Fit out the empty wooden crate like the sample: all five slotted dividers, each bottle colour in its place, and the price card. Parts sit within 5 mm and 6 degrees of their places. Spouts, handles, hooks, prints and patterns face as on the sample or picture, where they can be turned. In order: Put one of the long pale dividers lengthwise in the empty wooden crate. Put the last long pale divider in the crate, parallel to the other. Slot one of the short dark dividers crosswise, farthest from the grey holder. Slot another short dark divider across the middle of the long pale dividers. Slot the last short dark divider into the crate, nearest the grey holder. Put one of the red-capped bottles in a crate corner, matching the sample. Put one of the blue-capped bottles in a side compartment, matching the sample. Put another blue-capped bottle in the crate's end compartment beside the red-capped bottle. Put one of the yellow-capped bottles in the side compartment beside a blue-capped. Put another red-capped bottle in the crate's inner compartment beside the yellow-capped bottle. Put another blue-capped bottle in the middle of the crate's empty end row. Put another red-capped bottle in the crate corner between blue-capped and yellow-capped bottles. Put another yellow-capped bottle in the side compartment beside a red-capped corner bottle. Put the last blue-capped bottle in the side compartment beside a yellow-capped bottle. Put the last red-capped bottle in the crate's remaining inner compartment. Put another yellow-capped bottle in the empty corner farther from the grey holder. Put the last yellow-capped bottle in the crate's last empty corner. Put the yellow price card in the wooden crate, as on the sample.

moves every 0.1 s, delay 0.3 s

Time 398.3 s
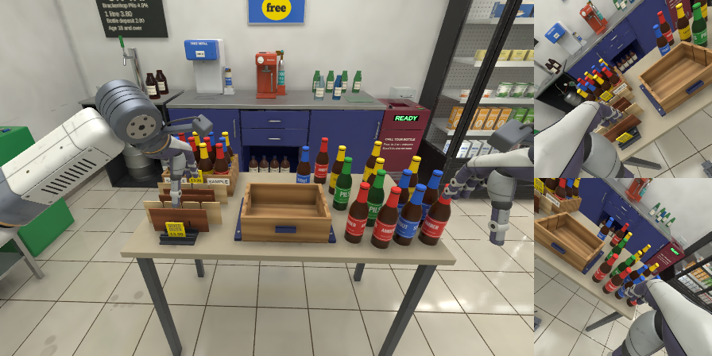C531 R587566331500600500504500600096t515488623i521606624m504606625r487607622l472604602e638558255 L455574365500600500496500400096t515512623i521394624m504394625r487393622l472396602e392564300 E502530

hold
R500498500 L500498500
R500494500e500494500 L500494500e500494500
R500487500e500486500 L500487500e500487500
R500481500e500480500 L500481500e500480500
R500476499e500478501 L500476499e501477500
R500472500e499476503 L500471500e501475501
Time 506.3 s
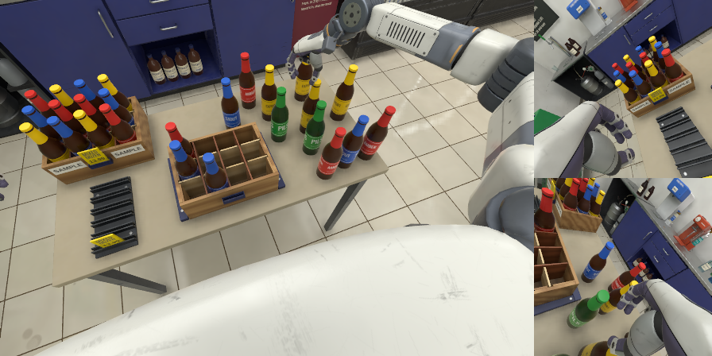C561 R529619401500600500417500556041t515519625i524575625m506575625r490540566l478539559e599562325 L368607303500600500551500414013t515467625i524439626m507439626r490460566l479461559e363554200 E480561

R509504506
hold
hold
hold
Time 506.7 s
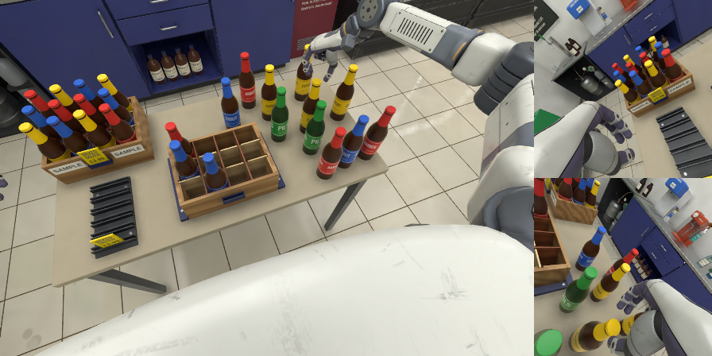C561 R539622407500600500417500556041t515519625i524575625m506575625r490540566l478539559e598564325 L368607303500600500551500414013t515467625i524439626m507439626r490460566l479461559e363554199 E480561

hold
hold
R499501501
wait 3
R500508500t500501500i500499500m500499500
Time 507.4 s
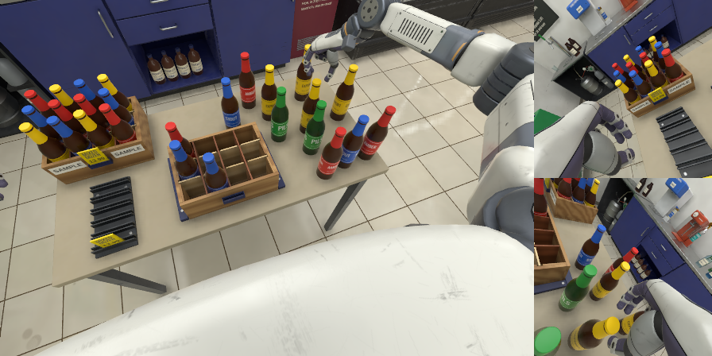C561 R539623408500600500417500556041t515519625i524575625m506575625r490540566l478539559e598564325 L368607303500600500551500414013t515467625i524439626m507439626r490460566l479461559e363554200 E480561

R500516500t500505500i500496500m500495500
R500521500
R500521500t500506500i500496500m500495500
R500518500t500505500i500496500m500495500
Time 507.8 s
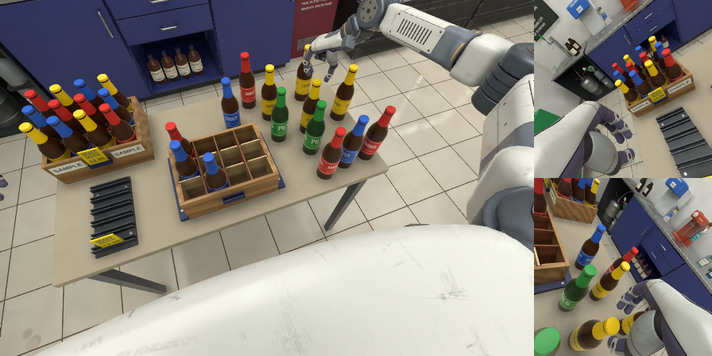C561 R539624408500600500417500556041t515519625i524575625m506575625r490540566l478539559e598564325 L368607303500600500551500414013t515467625i524439626m507439626r490460566l479461559e363554200 E480561

R500513500t500505500i500496500m500495500
R500507500t500505500i500496500m500495500
R499503500t500500499i500496500m500495500
Ri500496500m501500500
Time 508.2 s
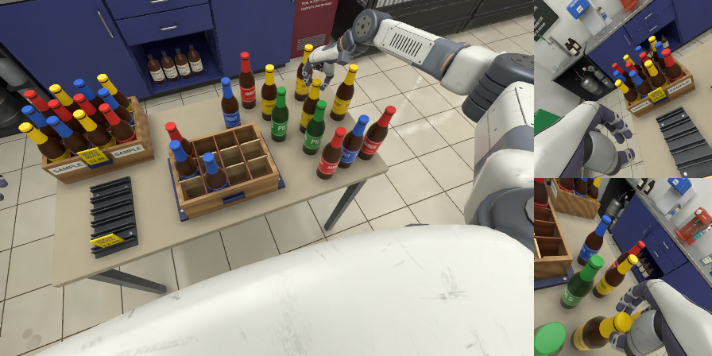C561 R539632408500600500417500556029t515525625i523570625m506569625r490540566l478539559e596568325 L368607303500600500551500414013t515467625i524439626m507439626r490460566l479461559e363554199 E480561

R500502500i500495500
Rt500501500i500495500m500501500
Rt501510498i499497499m499493498r500500499l501500499
Rt502519495i499493497m499489496r500500497l501500497
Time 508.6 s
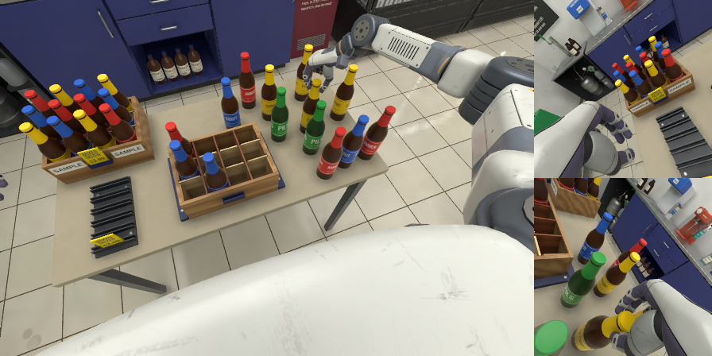C561 R539634408500600500417500556025t515525624i524564625m507566626r490540566l478539559e596569325 L368607303500600500551500414013t515467625i524439626m507439626r490460566l479461559e363554200 E480561

Rm500491496
Rt502520494i499492497m500490496r500500497
R500500500r500500497l500500498
R500496500t502520494i498491497l500500498
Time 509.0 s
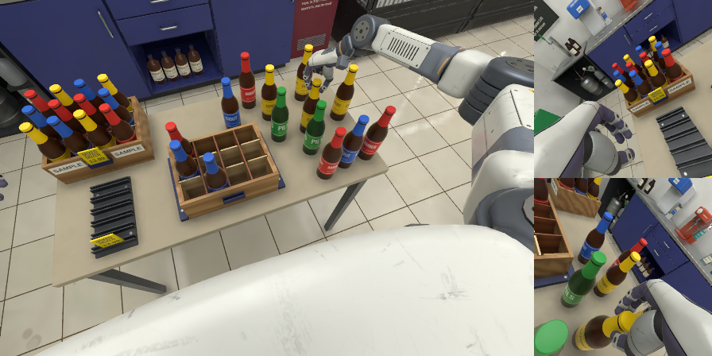C561 R539634408500600500417500556022t515527624i524563625m506564625r490540564l479540558e596569325 L368607303500600500551500414013t515467625i524439626m507439626r490460566l479461559e363554200 E480561

R500490500r500500497l500501498
R500476500t503522493i498490497m499489496r500500497l501501498
R499459500t503525492i498489497m499487495l500501498e507481501
R499445500500499500500t503527491i498488496m499486494r500501497l500501498e507476501
R499440499t502527490i498486495m499485493l500500498e506477500
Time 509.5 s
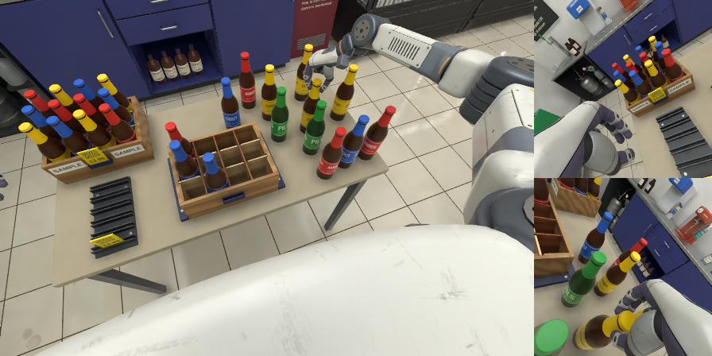C561 R539634407501600500417501556021t515527624i523563625m507564625r490540561l479540555e596568325 L368607303500600500551500414013t515467625i524439626m507439626r490460566l479461559e363554199 E480561

R499440499500499500500m500485494l500501498e504479501
R499442500500499500500r499501499e501481502
R497443497500498500500e501480501
R493442492e501478501
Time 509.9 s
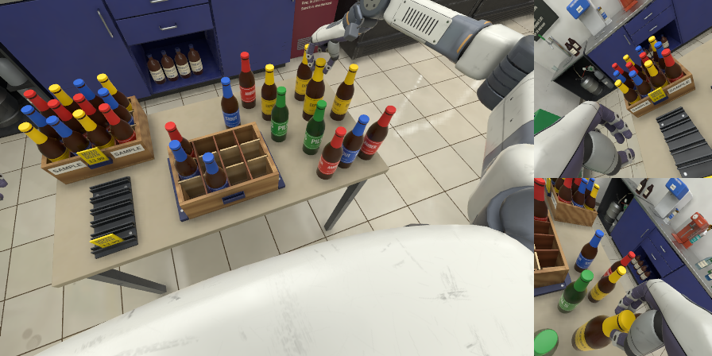C561 R539614407501600500417501556021t515528624i523564625m506564625r490541557l479541552e599560325 L368607303500600500551500414013t515467625i524439626m507439626r490460566l479461559e363554199 E480561

R486447484500499500500r500502499
R478454475500498500500
R471466467
R466477462499498500500
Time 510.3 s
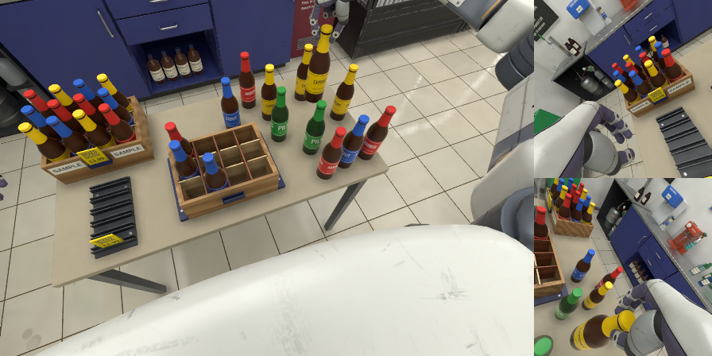C561 R538590406500600500416500554021t515528624i523563625m507564626r490542556l478542551e600552325 L368607302500600500551500414013t515467625i524439626m507439626r490460566l479461559e363554199 E480561

R463489459
R463498458e501497499
R463504458500499501500e500498500
R463506458e497498502
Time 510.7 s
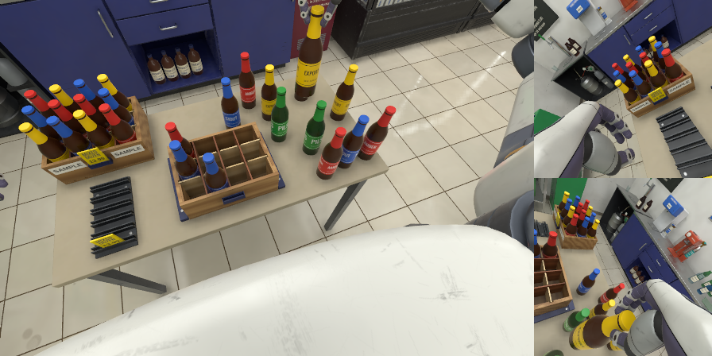C561 R524575391501600500414501552021t515528624i523563625m507564626r490543556l478542551e601547324 L368607303500600500551500414013t515467625i524439626m507439626r490460566l479461559e363554199 E480561

R462507458500498500500
R462507457
R462507458
R463507459499499501500
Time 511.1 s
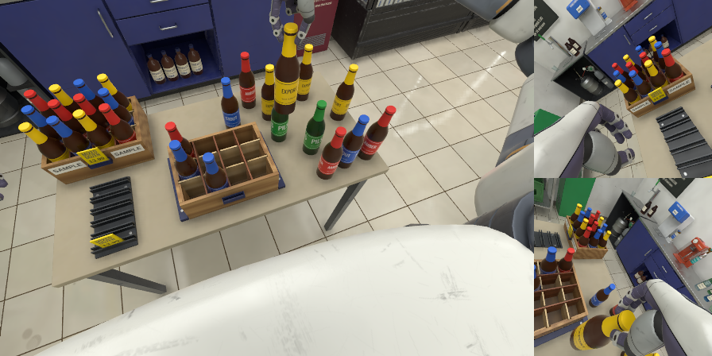C561 R511577376500600500414500551021t515528624i523563625m507564626r490543556l478542551e601546324 L368607303500600500551500414013t515467625i524439626m507439626r490460566l479461559e363554199 E480561

R463509458
R464512459500499500500t501527490
R468520464500498500500e475504512
R475531472m499484492e480509509
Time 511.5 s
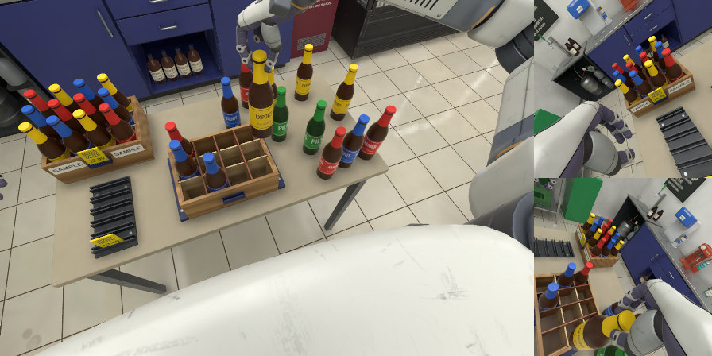C561 R493581356500600500413500549021t515528624i523563625m507564626r490543556l478542551e593547330 L368607303500600500551500414013t515467625i524439626m507439626r490460566l479461559e363554199 E480561

R484537481 Le500498500
R493534491500499500500e494519501
R498525496e499517499
R501519498e501512499
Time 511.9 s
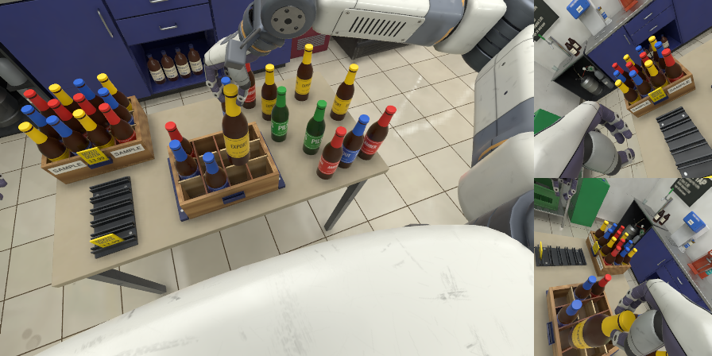C561 R481589344500600500412500547021t515528624i523563625m507564626r490543556l478542551e586549334 L368606303500600500551500414013t515467625i524439626m507439626r490460566l479461559e363554200 E480561

R500508499e501503500
hold
hold
hold
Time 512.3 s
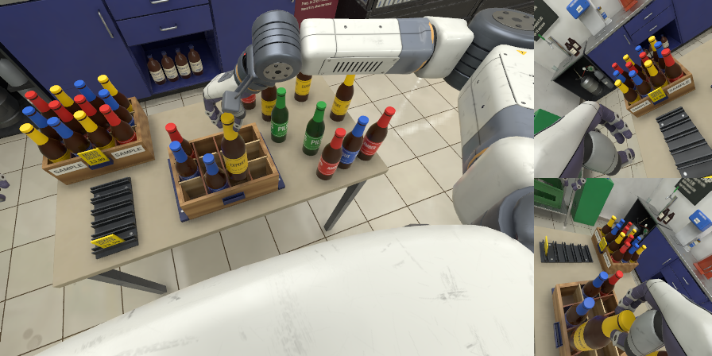C561 R479603341500600500412500547021t515528624i523563625m507564626r490543556l478542551e584557334 L368607303500600500551500414013t515467625i524439626m507439626r490460566l479461559e362554199 E480561

R501498500
hold
R500499500
R499504499501500500500
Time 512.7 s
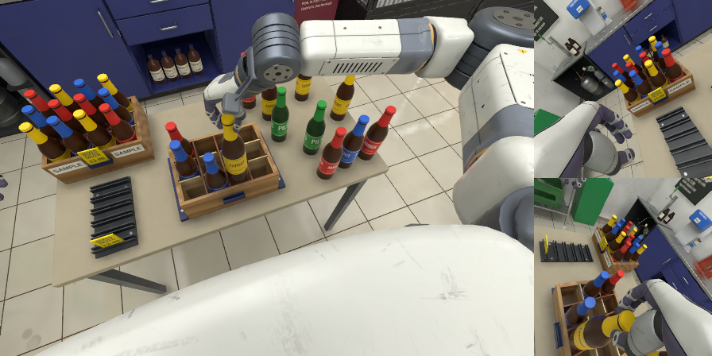C561 R479603341500600500412500547021t515528624i523563625m507564626r490543556l478542551e584556334 L368607303500600500551500414013t515467625i524439626m507439626r490460566l479461559e363554199 E480561

R499509499502500500500
R500515499502499500500
R501520500
R501529500
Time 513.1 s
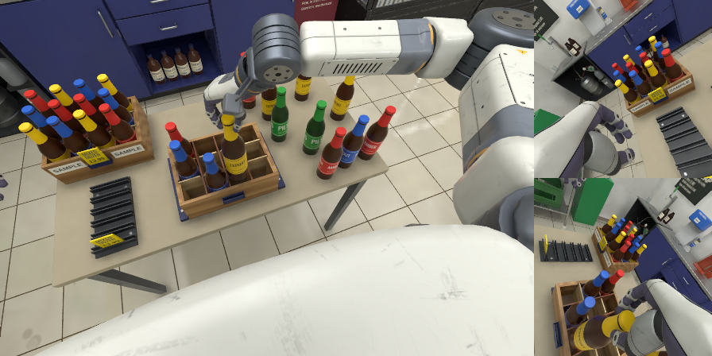C561 R479604341500600500412500547021t515528624i523563625m507564626r490543556l478542551e584557334 L368607303500600500551500414013t515467625i524439626m507439626r490460566l479461559e363554199 E480561

R500536500
R500538499e499517497
R500534499e499515497
R500527499e499513497
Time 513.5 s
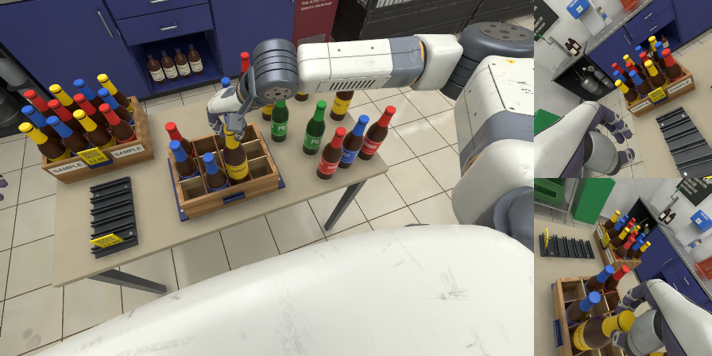C561 R479616341500600502411500546021t515528624i523563625m507564626r490543556l478542551e584564332 L368607303500600500551500414013t515467625i524439626m507439626r490460566l479461559e363554199 E480561

R500520499t500520494i499490497m499488495e499509498
R500511500t500507498i500497499m500496498
R501504501t500499500i500501500m500501500
R501500500t500497500i499503500m500503500
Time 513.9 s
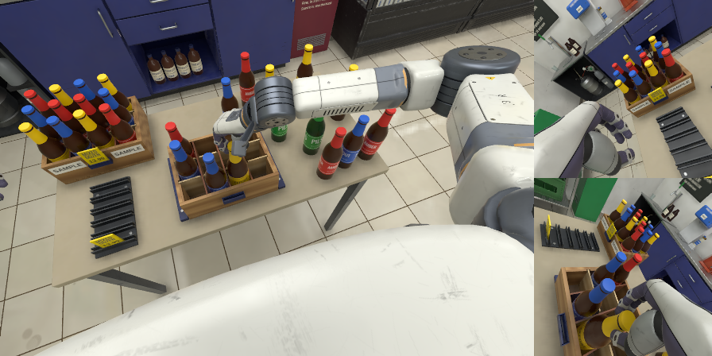C561 R479629341500600502411500546021t515528624i523563625m507564626r490543556l478542551e583569331 L368607303500600500551500414013t515467625i524439626m507439626r490460566l479461559e363554199 E480561

R501501500500499500500t500495500i499505500m500505500
Rt500494500i500508500m500507499r500498504l500498504
R501501500500500500500t500496500i500507500l500499503
R500500500t500499500i500504500m500502500r500498507l501498506
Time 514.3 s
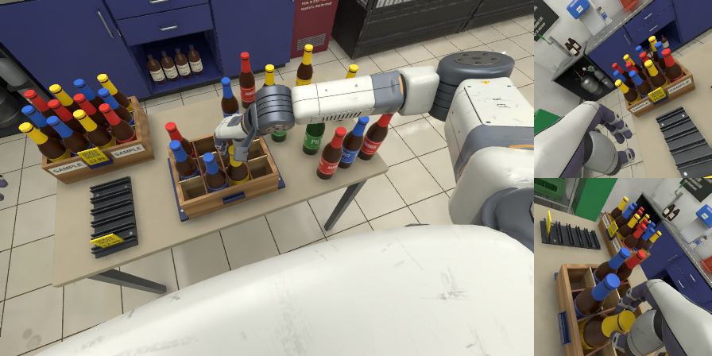C561 R479632341500600502411499546025t515526624i524565625m507566626r490543556l478542551e583570331 L368607303500600500551500414013t515467625i524439626m507439626r490460566l479461559e363554200 E480561

R500498500i500501500m499501500r500500504l500500503
R500493500i500499500r500500504l500500503
R500485500t500498500i500501500m500502500r500500502l500500502
R502471501r500500502
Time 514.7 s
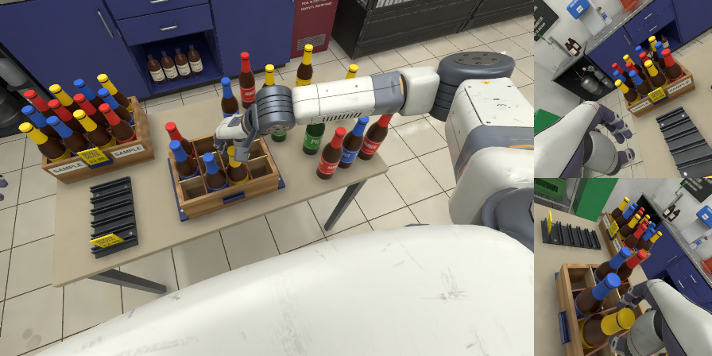C561 R479632341500600502411499545037t515521624i524573625m507573625r490541560l478540555e583570331 L368607303500600500551500414013t515467625i524439626m507439626r490460566l479461559e363554199 E480561

R507461502i500502500r500500502
R522467505m500501500l501500501
R537481508499501500500r500499501
R548492511
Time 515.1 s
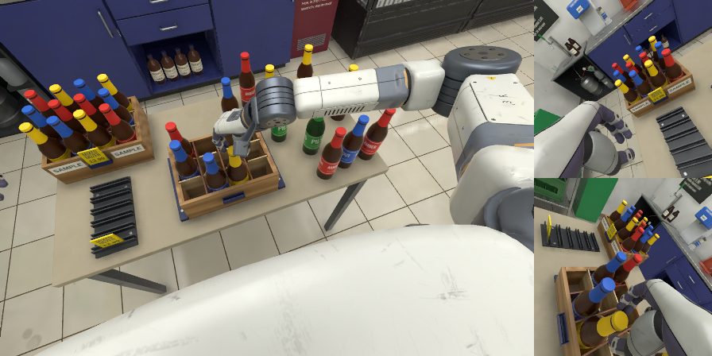C561 R480626342500600502411499545039t515520624i524574625m506574625r490541564l478540558e584567332 L368607303500600500551500414013t515467625i524439626m507439626r490460566l479461559e363554199 E480561

R550499512l500499501e543486474
R551502513
R550502512499501500500
R549502511
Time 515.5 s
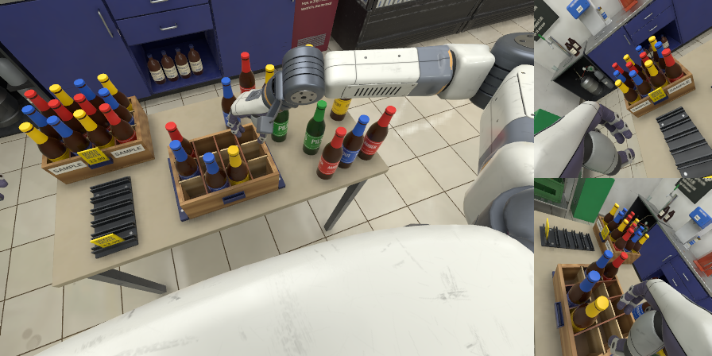C561 R496616345500600502411499546040t515519624i524575625m506575625r490540566l479540559e602559323 L368607303500600500551500414013t515467625i524439626m507439626r490460566l479461559e363554200 E480561

R550503512
R550503512500501499500
R550503512
R549505512499501500500
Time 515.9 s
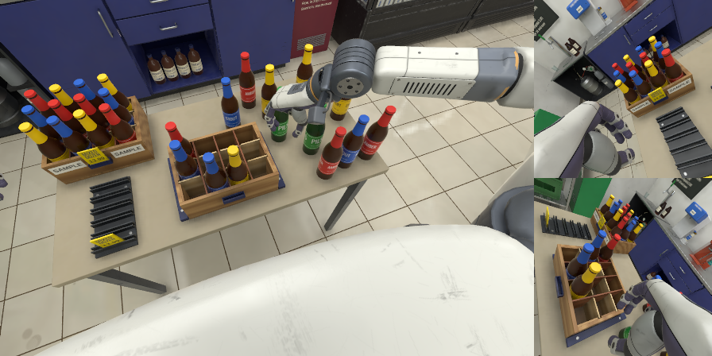C561 R514617350500600501412499547040t515519624i524575625m506575625r490540566l478539560e614556313 L368607303500600500551500414013t515467625i524439626m507439626r490460566l479461559e363554199 E480561

R547507512499501500500
R540509510
R532509508
R521508505
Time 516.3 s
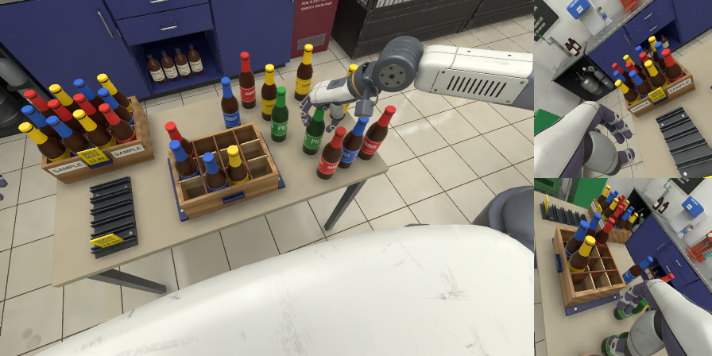C561 R536618355500600500412500548040t515519624i524575625m506575625r490540566l478539560e624552300 L368607303500600500551500414013t515467625i524439626m507439626r490460566l479461559e363554200 E480561

R513505503
R506502501
hold
hold
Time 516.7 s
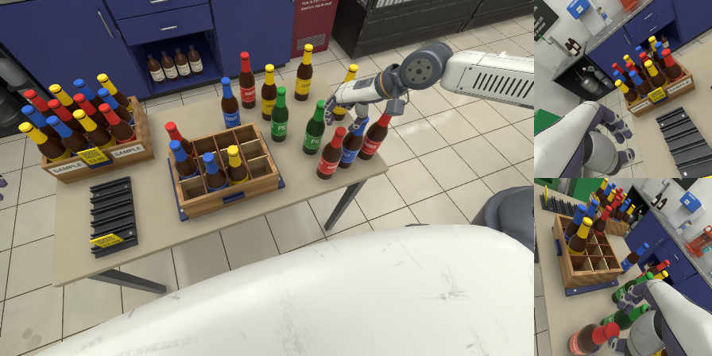C561 R550622358500600500413500549040t515519624i524575625m506575625r490540566l478539560e628550293 L368607303500600500551500414013t515467625i524439626m507439626r490460566l479461559e363554200 E480561

hold
R499508500i500499500m500499500
R499516501t500504500i500495500m500495500
R500521500
